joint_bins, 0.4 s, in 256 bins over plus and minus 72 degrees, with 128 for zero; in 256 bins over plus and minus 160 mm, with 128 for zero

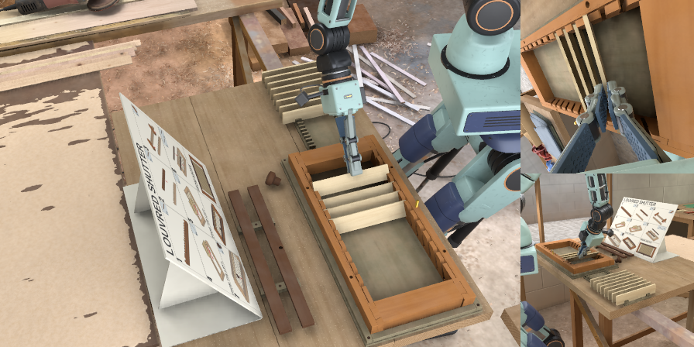R joints 9 35 13 134 60 38 -68, 321 191 61, -16 62 -77, 19 -74 -64, 4. Torso joints 338. Camera 548 1135 1056, -2 -69 -73, -100 5 -2

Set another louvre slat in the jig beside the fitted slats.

127 132 131 128 133 123 124 0 128
